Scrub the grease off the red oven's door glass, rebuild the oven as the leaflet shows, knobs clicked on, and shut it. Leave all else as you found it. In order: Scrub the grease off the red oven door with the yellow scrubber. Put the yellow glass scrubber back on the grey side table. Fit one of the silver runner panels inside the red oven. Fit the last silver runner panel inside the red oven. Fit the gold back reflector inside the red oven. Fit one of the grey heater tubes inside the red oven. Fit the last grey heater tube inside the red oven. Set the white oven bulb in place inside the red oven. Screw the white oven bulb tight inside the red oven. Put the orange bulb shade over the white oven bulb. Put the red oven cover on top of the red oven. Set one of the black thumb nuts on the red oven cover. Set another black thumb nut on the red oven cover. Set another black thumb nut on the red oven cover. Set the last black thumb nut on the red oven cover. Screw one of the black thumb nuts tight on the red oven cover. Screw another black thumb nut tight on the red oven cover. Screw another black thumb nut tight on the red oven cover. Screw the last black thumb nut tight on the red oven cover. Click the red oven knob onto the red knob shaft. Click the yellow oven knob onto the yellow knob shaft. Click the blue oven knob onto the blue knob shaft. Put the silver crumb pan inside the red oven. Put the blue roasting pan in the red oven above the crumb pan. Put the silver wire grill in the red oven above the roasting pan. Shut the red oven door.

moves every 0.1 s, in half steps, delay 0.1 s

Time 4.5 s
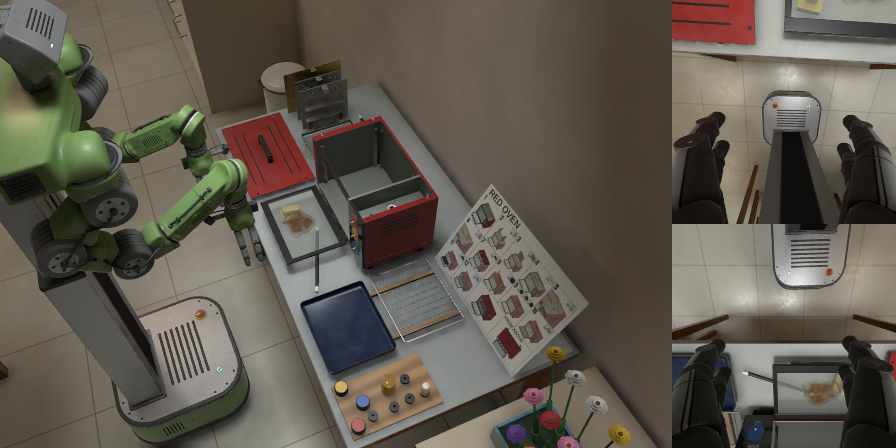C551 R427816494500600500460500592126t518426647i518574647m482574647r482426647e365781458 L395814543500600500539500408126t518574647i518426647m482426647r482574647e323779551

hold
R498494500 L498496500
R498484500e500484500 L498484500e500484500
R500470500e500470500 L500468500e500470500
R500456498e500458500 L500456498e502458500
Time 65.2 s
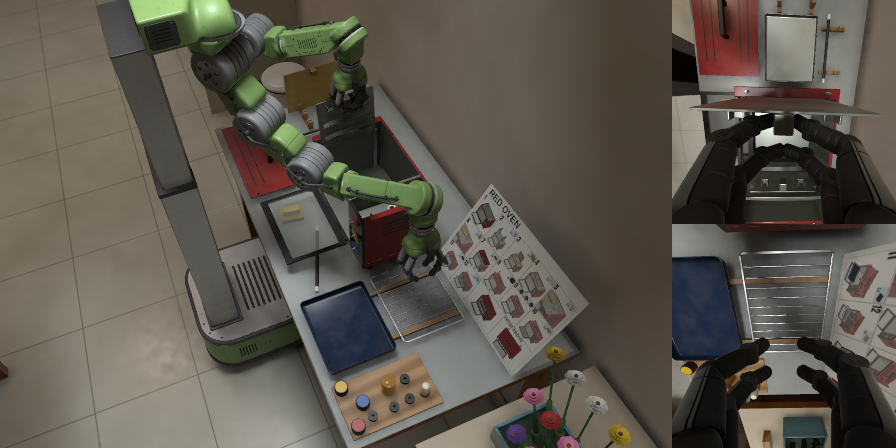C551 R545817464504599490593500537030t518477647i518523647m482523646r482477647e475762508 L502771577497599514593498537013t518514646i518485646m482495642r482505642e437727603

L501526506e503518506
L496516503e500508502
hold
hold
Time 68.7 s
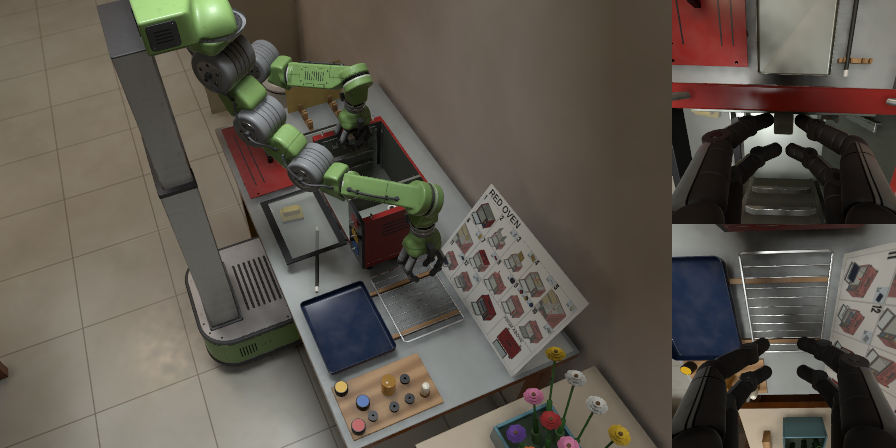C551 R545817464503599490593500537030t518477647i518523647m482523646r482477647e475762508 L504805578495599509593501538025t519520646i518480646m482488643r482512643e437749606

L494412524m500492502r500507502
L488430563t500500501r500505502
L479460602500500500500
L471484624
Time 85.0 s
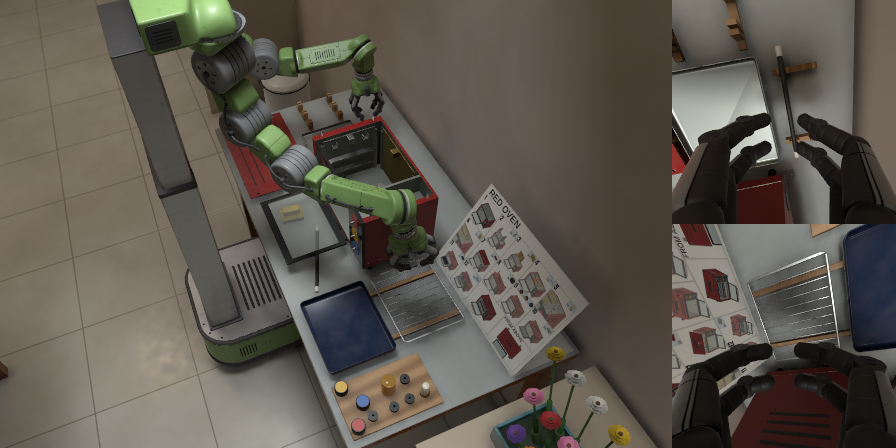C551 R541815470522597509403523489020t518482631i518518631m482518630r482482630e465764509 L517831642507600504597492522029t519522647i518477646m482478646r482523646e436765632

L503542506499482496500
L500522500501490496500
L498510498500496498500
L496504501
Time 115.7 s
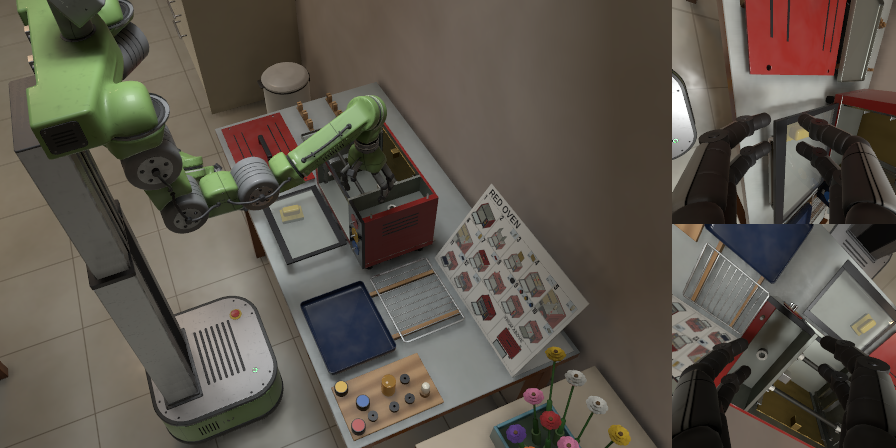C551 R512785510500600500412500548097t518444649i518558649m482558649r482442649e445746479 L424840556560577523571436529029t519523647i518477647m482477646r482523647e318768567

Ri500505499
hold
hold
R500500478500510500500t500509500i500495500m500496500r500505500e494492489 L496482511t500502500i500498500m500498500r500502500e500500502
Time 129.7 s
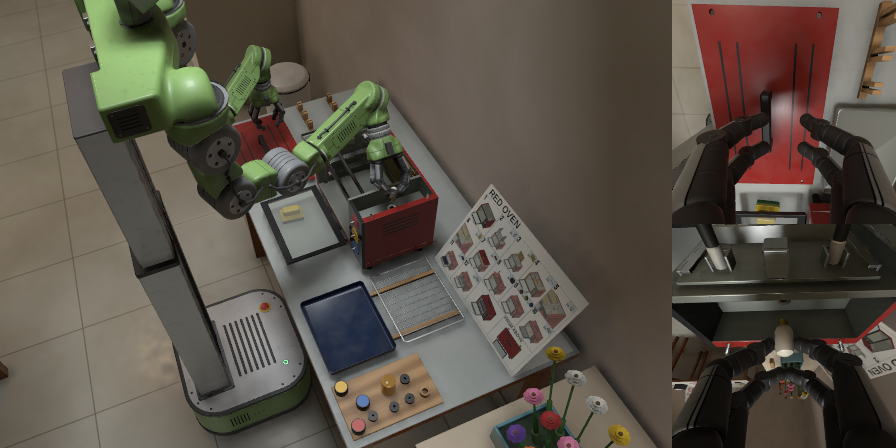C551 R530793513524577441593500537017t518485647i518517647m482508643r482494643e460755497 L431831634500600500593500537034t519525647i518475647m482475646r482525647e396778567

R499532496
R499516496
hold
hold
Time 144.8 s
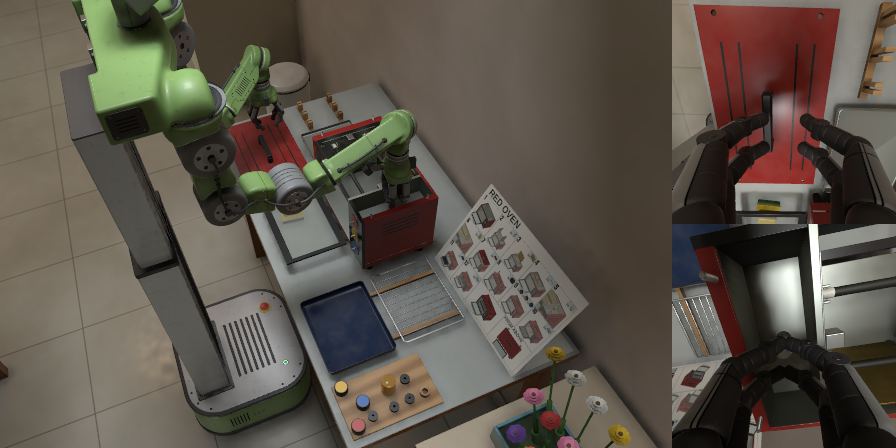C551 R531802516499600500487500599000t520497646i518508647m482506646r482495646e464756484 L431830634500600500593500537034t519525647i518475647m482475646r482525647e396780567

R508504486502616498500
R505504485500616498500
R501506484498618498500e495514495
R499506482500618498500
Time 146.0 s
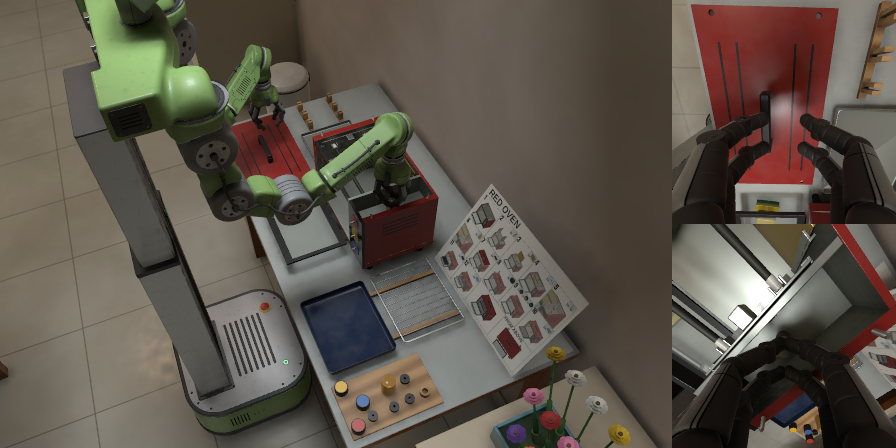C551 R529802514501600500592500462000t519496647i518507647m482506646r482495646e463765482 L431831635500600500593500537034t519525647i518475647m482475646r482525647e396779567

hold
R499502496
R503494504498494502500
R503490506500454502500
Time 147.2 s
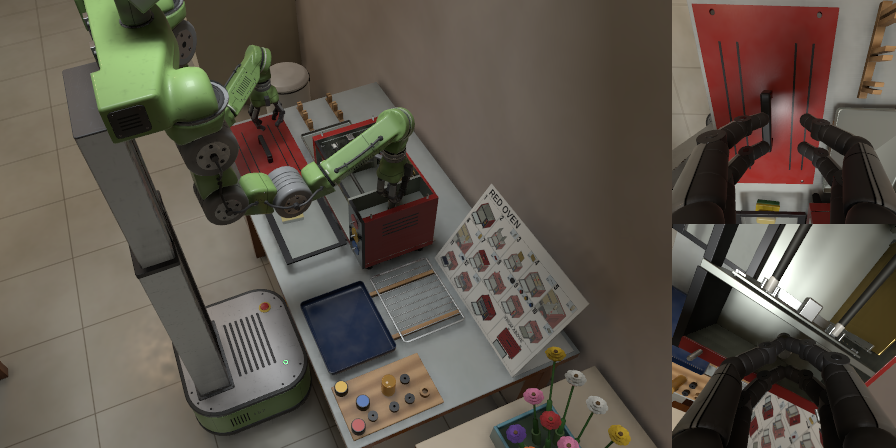C551 R529800516500600500546500589000t519496646i518507647m482506646r482495646e463758483 L431831634500600500593500537034t519525647i518475647m482475646r482525647e396779567

R500498498500386500500r500502498
R498498498500384500500i500495497m500497498r500503498
R498500498500386500500t500503498
R498500498500386500500
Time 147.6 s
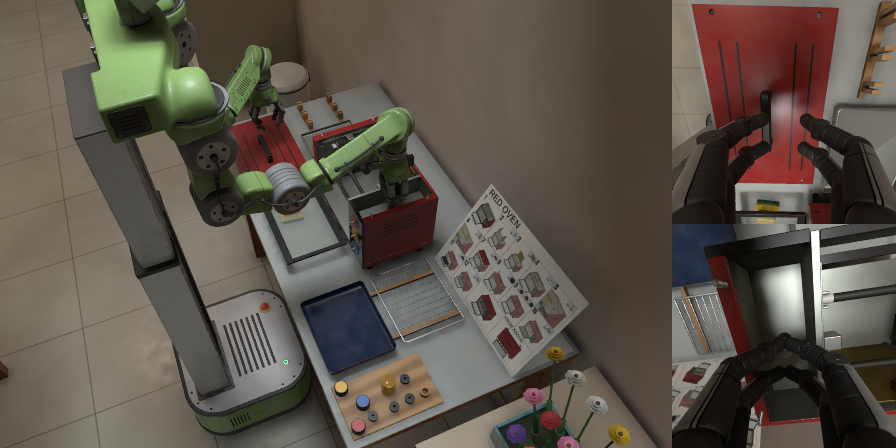C551 R529800516500600500463500593000t519495647i518508647m482507646r482494646e462754482 L431831634500600500593500537034t519525647i518475647m482475646r482525647e396779567

R497500496500386500500
R500498498500384500500i500495498r500503499
R500498498500384500500t500502499
R498500498500384500500
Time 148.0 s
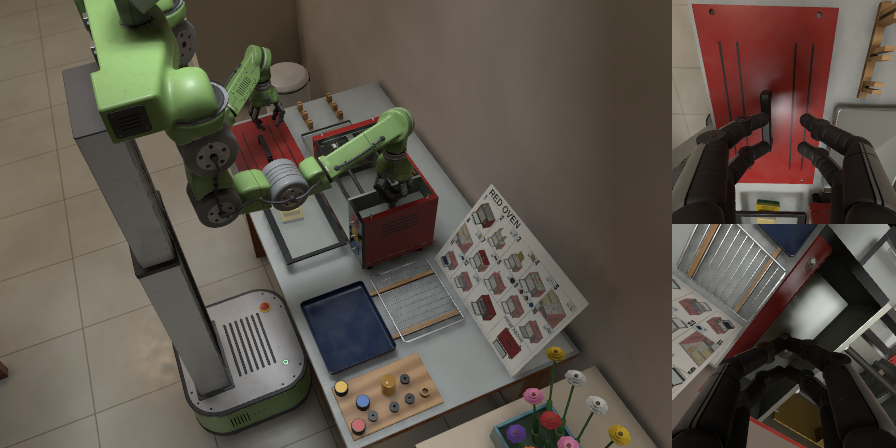C551 R530800516500600500406500534000t519495646i518508647m482507646r482494646e461751482 L431830634500600500593500537034t519525647i518475647m482475646r482525647e396779567

R498500498500386500500
R498498498500386500500
R500498498500386500500
R500498498500386500500
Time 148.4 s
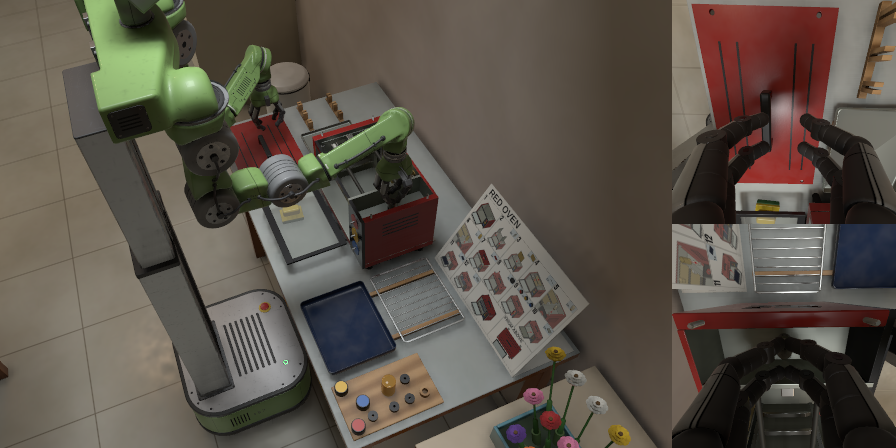C551 R529800516500600500412499453000t519495646i518508647m482507646r482494646e461747482 L431831634500600500593500537034t519525647i518475647m482475646r482525647e396779567

R498498498500384500500
R498500498502384500500
R497502496502384500500
R497504496500386500500
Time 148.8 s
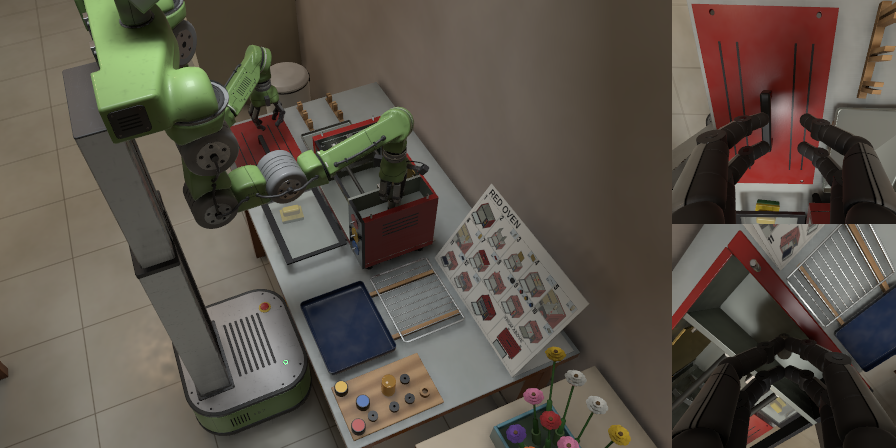C551 R529800516500600500477500403000t519495646i518508647m482507646r482494646e461743482 L431831634500600500593500537034t519525647i518475647m482475646r482525647e396779567

R500506498500384500500
R500510498500384500500i500496498e500498500
R498512498500400500500e498506498
R491510494500480500500e491512496
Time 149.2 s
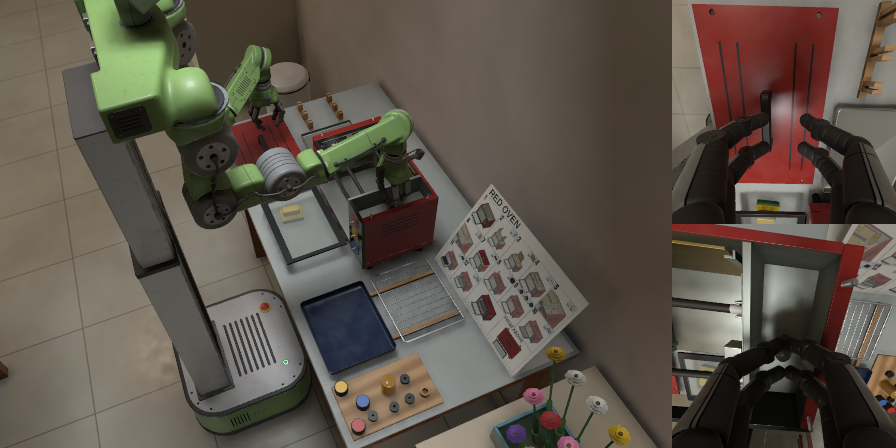C551 R529802516500600500557500418000t519495646i518508647m482507646r482494646e460741482 L431831634500600500593500537034t519525647i518475647m482475646r482525647e396780567

R484506493502564500500
R483502497502608500500
R486500503500616500500t499505498i500492497m500494498r500506498 Le500486500
R489502506500616502500t499509495i500485493m500488494r500512494
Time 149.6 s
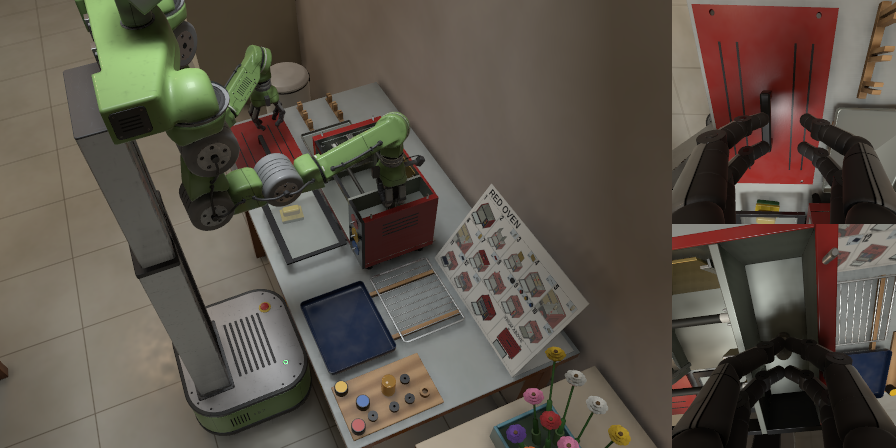C551 R528803516501600500517500402000t519495646i518508647m482507646r482494646e458745481 L431831634500600500593500537034t519525647i518475647m482475646r482525647e396780567

R492502510500616502500t499512494i500482491m500484492r500515492
R492502512500616502500m500484492r500513493
R496502513500616502500
R501504514498618502500t499512494i500483492m500483492r500512494
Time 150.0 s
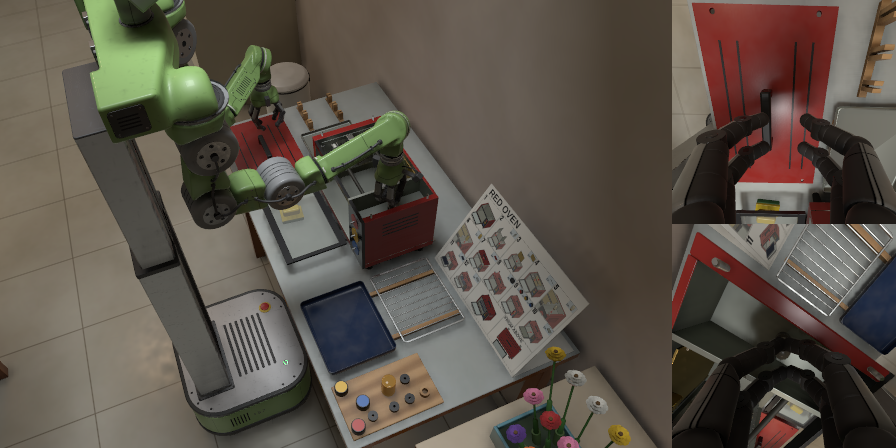C551 R528803516501600500438501422000t519495646i518506646m482508646r482497645e459748481 L431830634500600500593500537034t519525647i518475647m482475646r482525647e396778567

R503504514498616502500
R504504511500616500500
R508504509502616500500t500512495r500514493
R510504508502616500500
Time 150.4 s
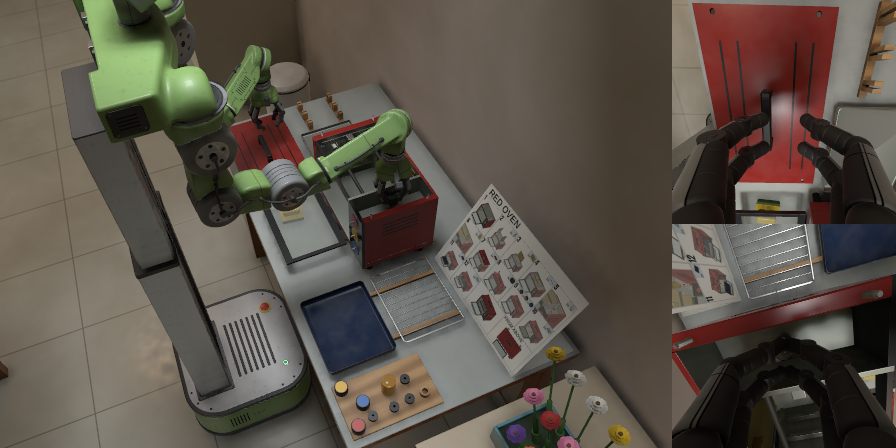C551 R529803517500600499400500496000t519496646i518507646m482507646r482496645e461751483 L431830634500600500593500537034t519525647i518475647m482475646r482525647e396778567

R510506508502616502500
R507506507502616500500
R507504507500618500500
R509502504500616500500i500484493
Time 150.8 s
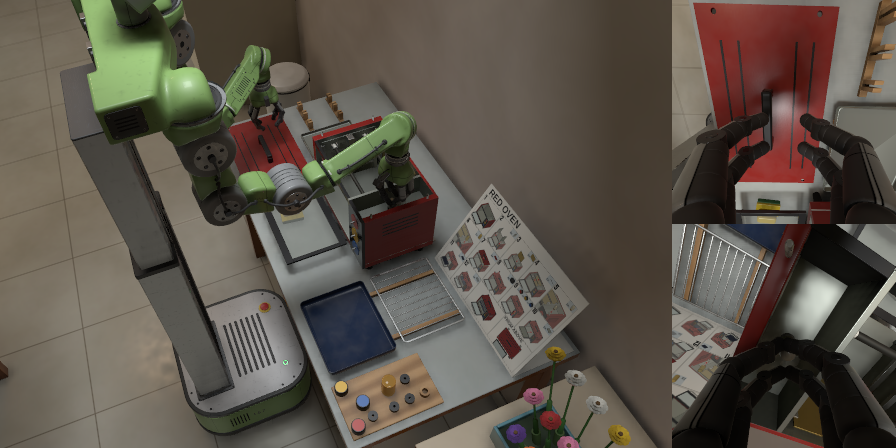C551 R531803516500600500430500571000t519495647i518505645m482506646r482496645e464755483 L431830633500600500593500537034t519525647i518475647m482475646r482525647e396778567

R513502502502616498500
R514502497501616496500
R513504491500618498500t500506497i500493498m500493498r500505498e501512496 Le500502500
R509504486500618498500t499510495i500487494m500489495r500510495
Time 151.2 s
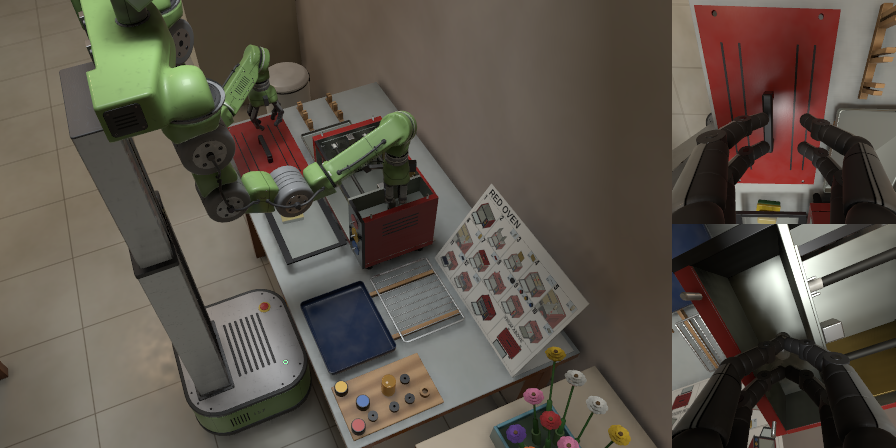C551 R531803516499600500507500600000t520495647i518506646m482507646r482496645e464758484 L430830635500600500593500537034t519525647i518475647m482475646r482525647e396778567

R505504483500618498500t498513494i500482491m500484492r500514493
R500504480500616498500
R496504480500616498500t498513495i500486493m500484493r500510495
R495504483500616498500t499513494i500484492m500483492r500512494
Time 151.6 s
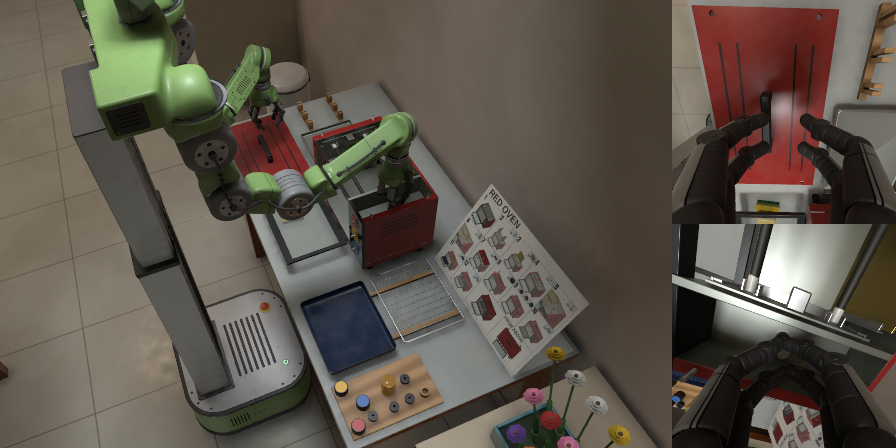C551 R530803515499600500580500561000t519495647i518506647m482508646r482497645e464761483 L431831635500600500593500537034t519525647i518475647m482475646r482525647e396779567

R493504483500616498500i500483491m500483492r500513493
R491504485498618500500t500513493i500482491r500514493
R491506487498610500500t499512494
R493508485498572500500
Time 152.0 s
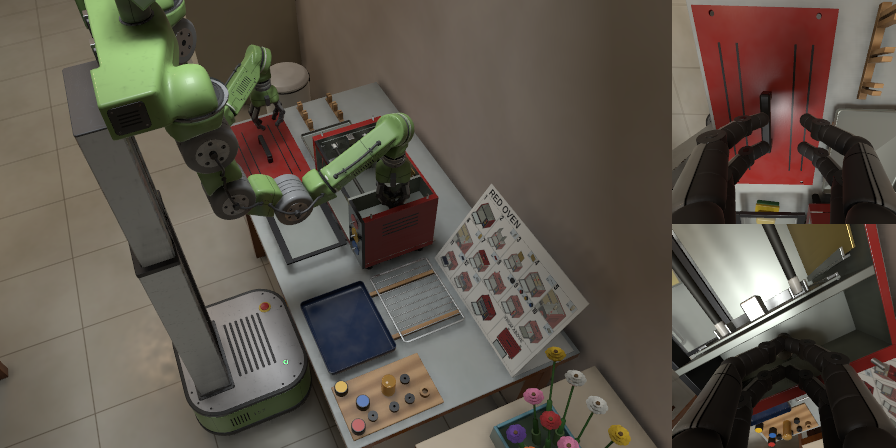C551 R529802515501600500598499482000t519496647i518506647m482506646r482496646e463765482 L431831635500600499593500537034t519525647i518475647m482475646r482525647e396779567

R495510485500528502500
hold
R497512486
R498510488498500502500t500512494
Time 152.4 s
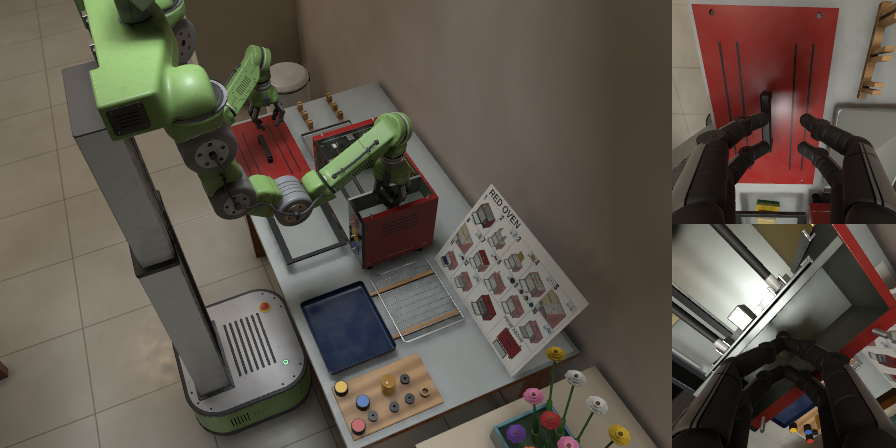C551 R529802515501600500592499462000t518496647i518506647m482505646r482495646e463766482 L431831634500600500593500537034t519525647i518475647m482475646r482525647e396779566

R498502492496490503500t500505496i500490494m500493495r500508495
R502490498492478502500t500492499i500504498m500506499r500494499
R504484499482462500500t500484500i500513500m500515501r500485501
R504480501467446498500t500485500i500515501m500515501r500484501
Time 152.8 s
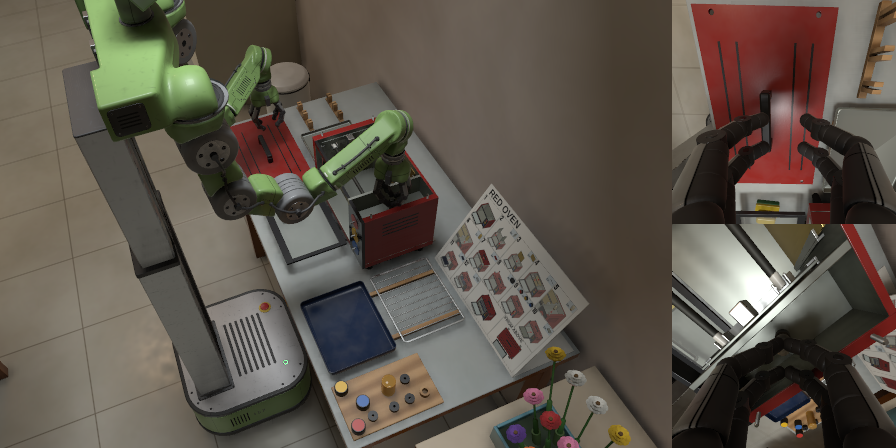C551 R529801514501600495596497472000t519492646i518508645m482508645r482493645e463764483 L432831634500600500593500537034t519525647i518475647m482475646r482525647e396779567

R500484502456436494500t500490501
R500484502450430494500m500511501
R500488502450432494500t500499500m500504501e477484527 Le500502502
R502488498454438493500m500501501e473492518 Le500504502
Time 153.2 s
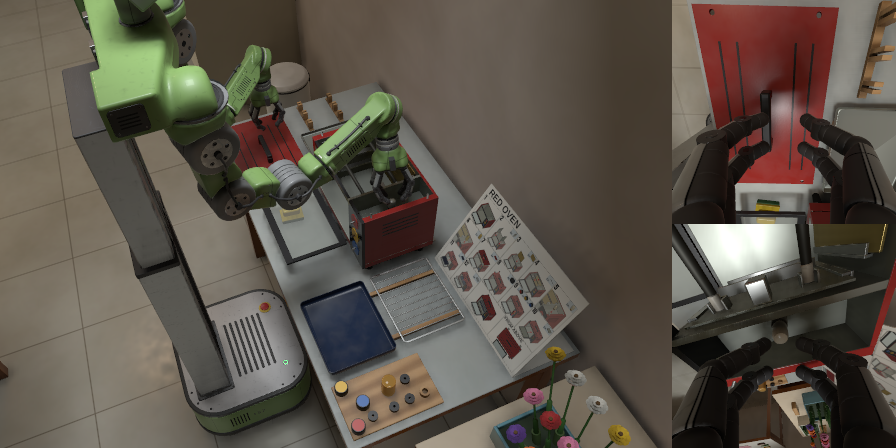C551 R530797514513593466598494521027t519479647i518521646m482522646r482479646e462759490 L431831634500600500593500537034t519525647i518475647m482475646r482525647e396779567

R499492496466454494500m500499500
R499494496479470496500
R499496496487484498500
R499500496494492499500
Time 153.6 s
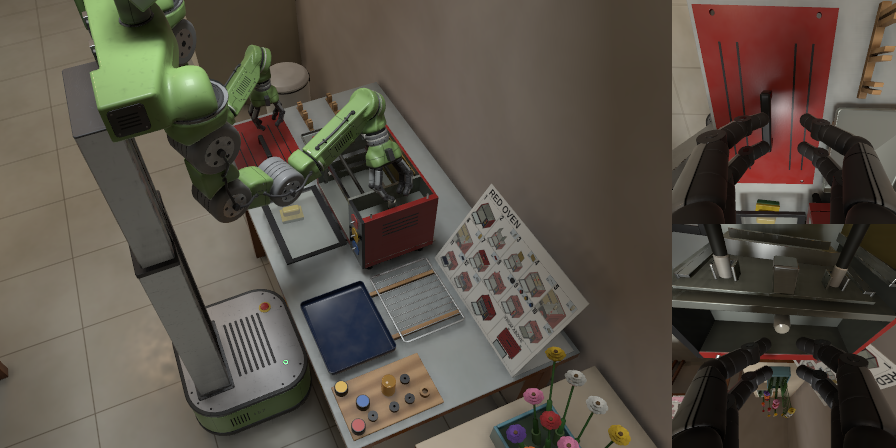C551 R531796514529583453586499551027t519479646i518522646m482522646r482478646e457758492 L431830634500600500593500537034t519525647i518475647m482475646r482525647e396779567

R500500498498496498500
hold
hold
R498498498500500500500
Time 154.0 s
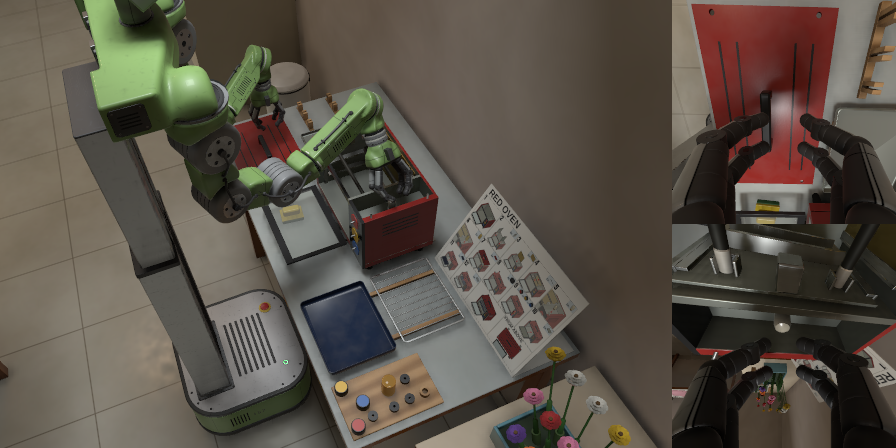C551 R531796514531582452585500553027t519479646i518522646m482522646r482478646e456759492 L431831634500600500593500537034t519525647i518475647m482475646r482525647e396779567

hold
hold
R498516498495502497500
R498532498491504494500
R498536498493500495500
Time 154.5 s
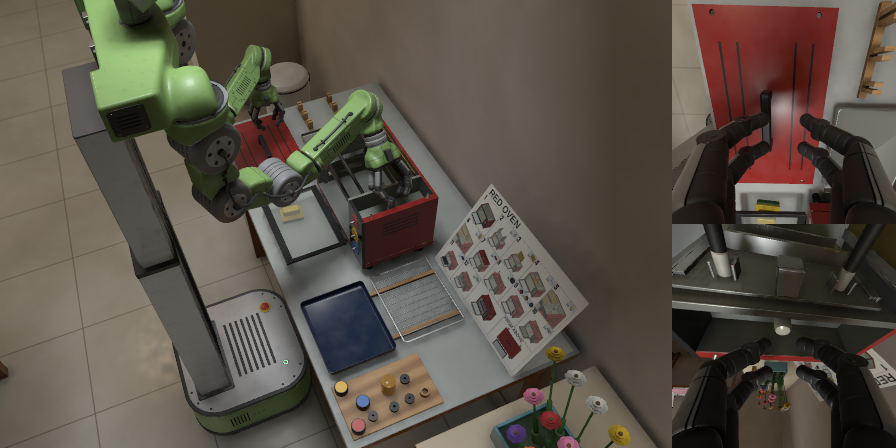C551 R531798514531580449585500552027t519479646i518522646m482522646r482478646e456759492 L431830634500600500593500537034t519525647i518475647m482475646r482525647e396779567

R500530498498494498500
R500518498
Rr500500501
Rr500498502
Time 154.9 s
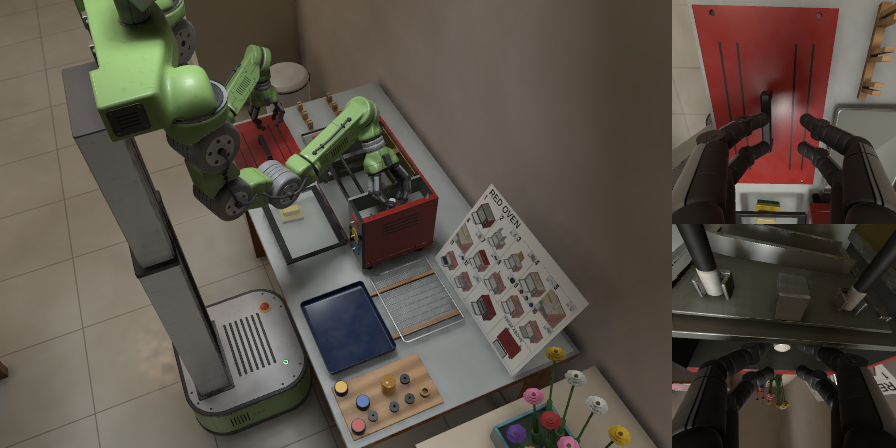C551 R531802514534578448584500554027t519479646i518522646m482522646r482480645e455762493 L431831634500600500593500537034t519525647i518475647m482475646r482525647e396779567

Rr500497503
Rt500502500i500498500m500498500r500498502
Rt500504500i500495500m500492500r500504502
R500506492502502502500t500504500m500496500r500502501
Rt500505500i500495500m500495500r500502501
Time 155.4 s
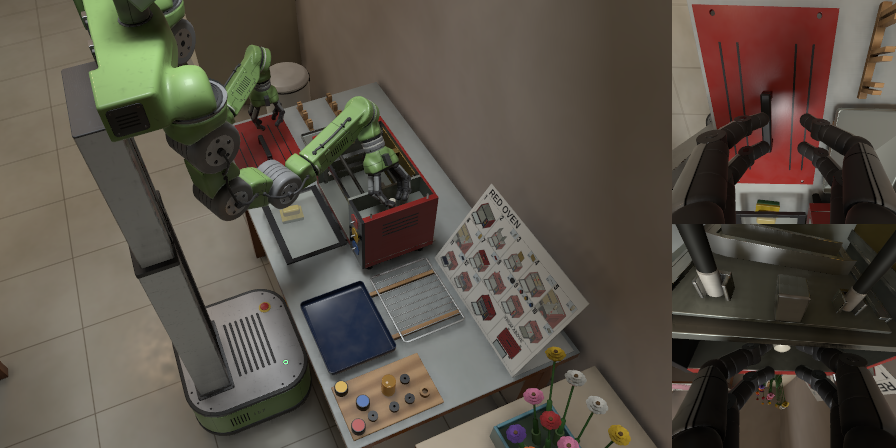C551 R531802514534578448584500554023t519480646i518520646m482520646r482481645e455762493 L431831634500600500593500537034t519525647i518475647m482475646r482525647e396779567

R501502494502502500500t500499500i500495500m500495500r500502501
R501502494500502500500i500498500m500496500r500502501
R501502494500502500500i500501500r500503501
R500502492500504500500t500506498i500493497m500495498r500503499
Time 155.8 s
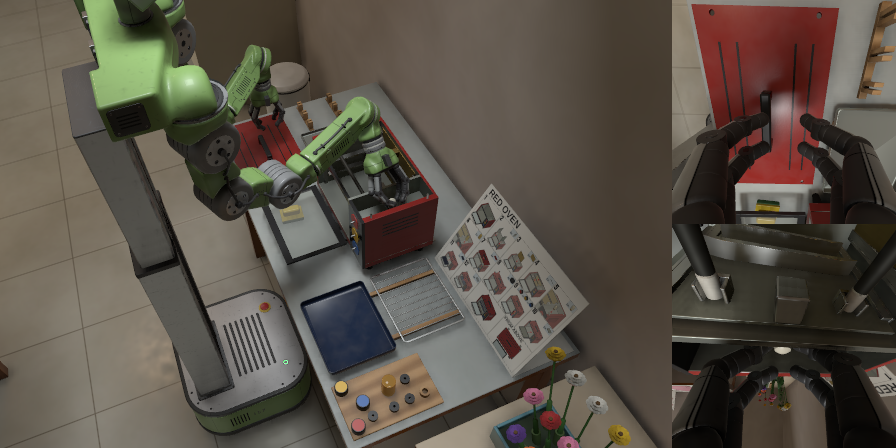C551 R531803514532579447585500552020t519481647i518516647m482514646r482486646e456762493 L431831634500600500593500537034t519525647i518475647m482475646r482525647e396779567

R498500492500506500500t500515495i500482492m500485493r500512494
R499500494500518500500t500521492i500472486m500476487r500522488
R499498494502532500500t500517493i500474488m500482491r500518491
R499498494502544500500t500518492i500472487m500484492r500517492
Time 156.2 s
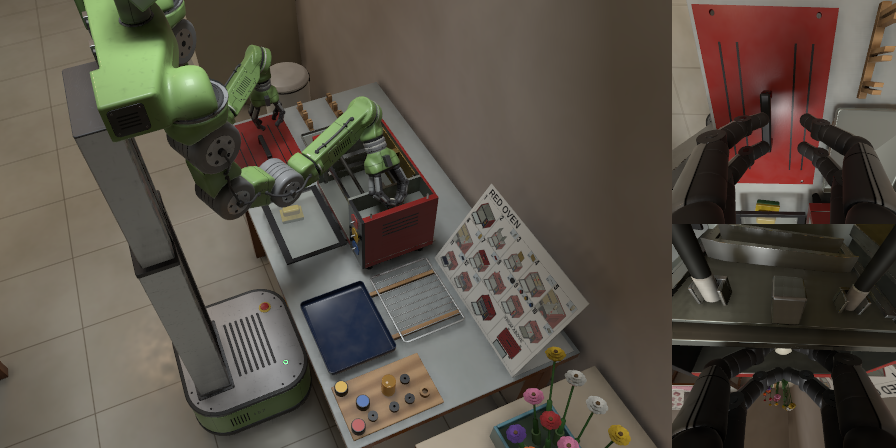C551 R530803514529579445589500546016t519484646i518516646m482504642r482493643e457760494 L431831634500600500593500537034t519525647i518475647m482475646r482525647e396779567

R499498494500550500500t500519491i500471485m500483490r500517491
R499498494500550500500i500471486m500483490
R499498494500546500500
R497498494500530500500
